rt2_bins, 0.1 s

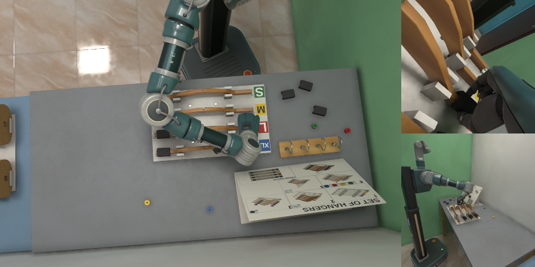R 436 -135 824, 9 23 -97, -93 36 0, 14, tips 15 27 124, 16 67 125, 7 45 63, -10 43 57, -22 42 52. Base. Camera 540 -372 2119, -12 5 -99, 44 90 -1

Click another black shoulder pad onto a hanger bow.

0 128 128 127 128 128 128 255 128 128 128 128 128 128 128 128 128 128 128 128 128 128 128 128 128 128
